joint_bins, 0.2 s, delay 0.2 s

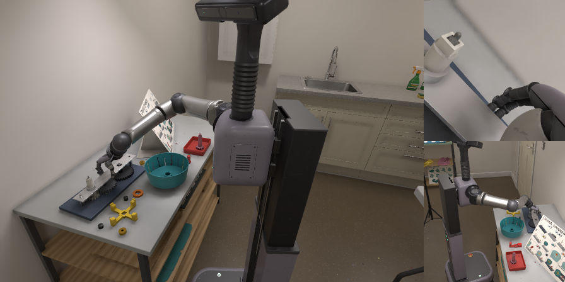R joints 88 48 71 94 -133 -59 85, 582 -190 69, 1 1 -100, 94 -34 1, 45, tips 12 10 105, 20 68 106, 5 68 105, -8 36 47. Torso joints 793. Base. Camera 136 623 688, 0 -88 -47, -100 -1 3

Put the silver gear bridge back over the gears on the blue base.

127 128 128 128 128 128 128 82 128 122 129 129 132 129 128 131 129 128 128 128 128 128 128 128
